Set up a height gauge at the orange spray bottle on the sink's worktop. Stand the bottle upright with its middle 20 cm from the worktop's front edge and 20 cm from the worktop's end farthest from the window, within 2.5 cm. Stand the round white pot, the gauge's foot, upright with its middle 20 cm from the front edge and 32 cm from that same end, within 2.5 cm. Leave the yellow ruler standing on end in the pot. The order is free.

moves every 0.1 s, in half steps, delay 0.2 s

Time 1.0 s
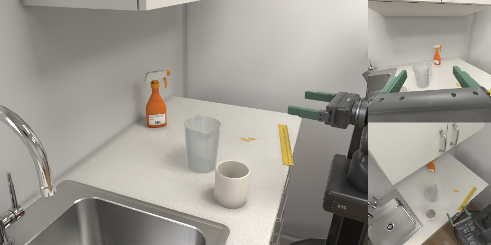C525 R578576447421507561560496580110e659514472

hold
R496502498499500497500
R491508496496498494500
R483516493494496489500
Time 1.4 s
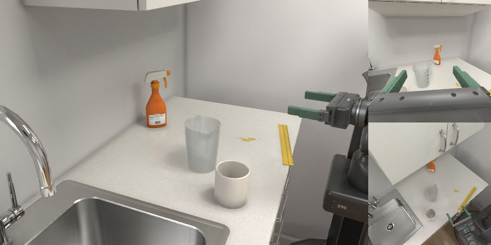C525 R577576447421508561560496580110e659515472

R479522489491494485500
R471528486487492479500
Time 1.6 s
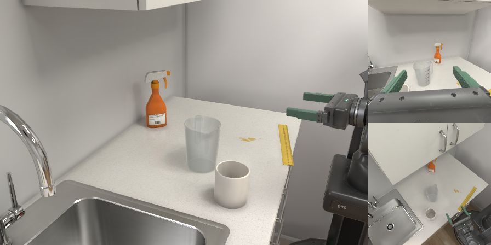C525 R576578447420511560560495580110e658515472

R464534482484492476500
R460538481483492473500
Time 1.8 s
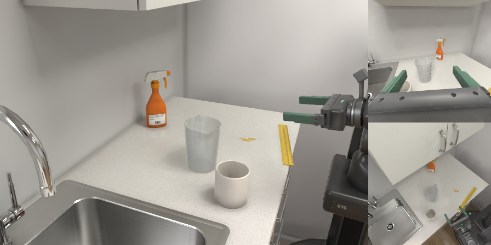C525 R572581445420521556556494582110e658515472

R461540479484490471500
R462540477484490471500
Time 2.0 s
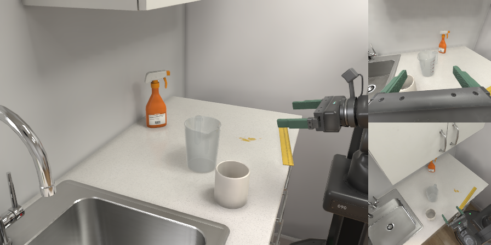C525 R569584443421529554554494584110e658515472

R460542476482490471500
R460542476482490471500
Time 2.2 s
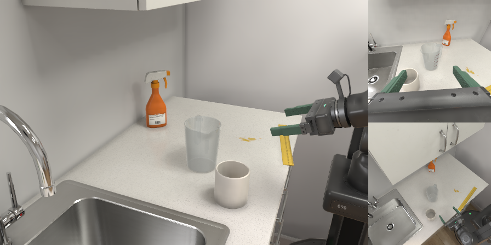C525 R565589441423541549551494586110e657515472

R462538477481490472500
R464538478482490471500
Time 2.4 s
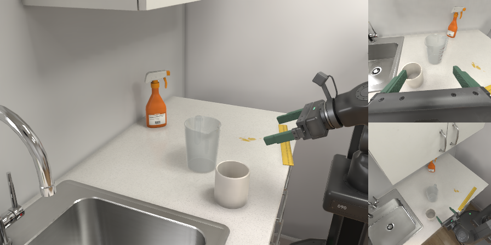C525 R559595437428555541546494589110e654515470

R464540478482490471500
R464536478483490473500
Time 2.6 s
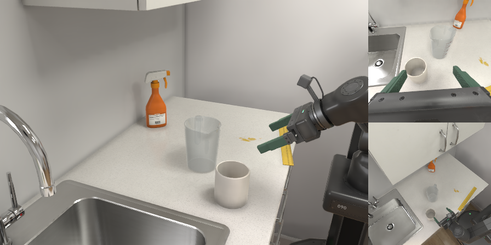C525 R556598435431563536543495590110e653515469

R467534479484490476500
R473528482487492479500
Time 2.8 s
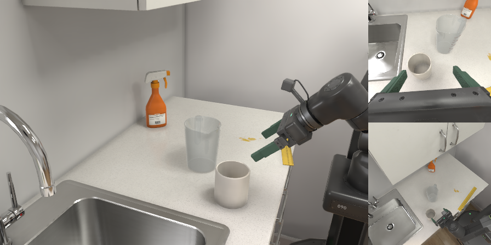C525 R550603432439574528538497592110e648517466

R480522487490494483500
R485514489491496485500
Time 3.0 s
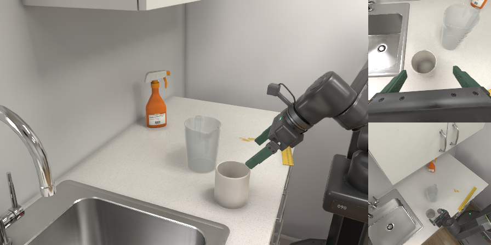C525 R547607430445580522535498594110e645517465

R490510493493496491500
R495506496496498494500
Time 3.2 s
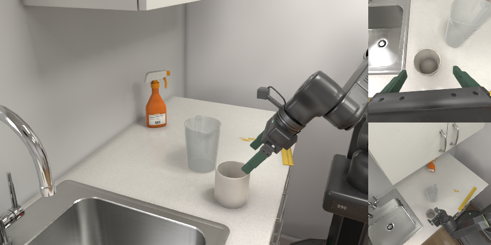C525 R546608429448583519534499594110e644518464

hold
R502500501500500500500
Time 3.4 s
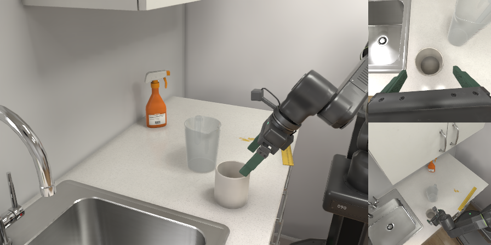C525 R544610428451585517532500595110e642518463

hold
hold
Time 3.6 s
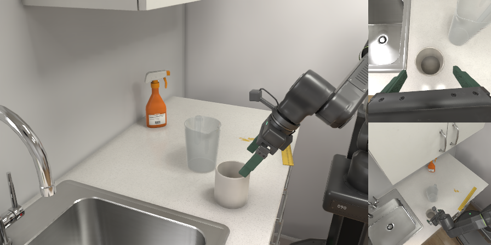C525 R544610428452586517532500595110e641519463

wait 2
R504498502
hold
R504498502
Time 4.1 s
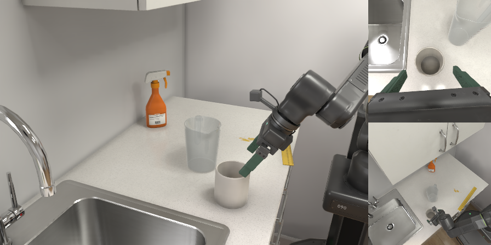C525 R544610428451586517532500595110e642518463

hold
hold
R494512504
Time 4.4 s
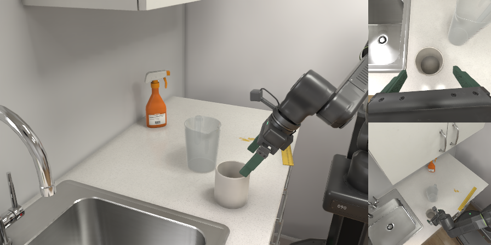C525 R545610428451586517532500595110e642518463

R484526506
R476540509
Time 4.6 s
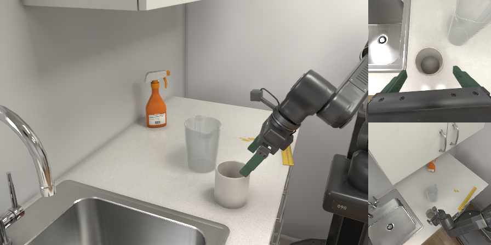C525 R545610428451586517532500595110e642518463

R472548510
R471552512
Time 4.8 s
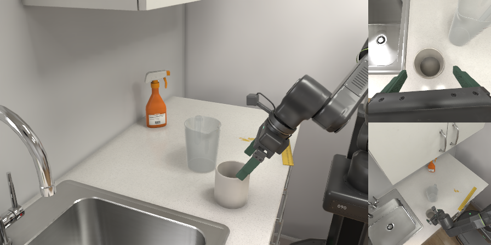C525 R541615429452586517533500595110e638520461

R474548510
R481536509
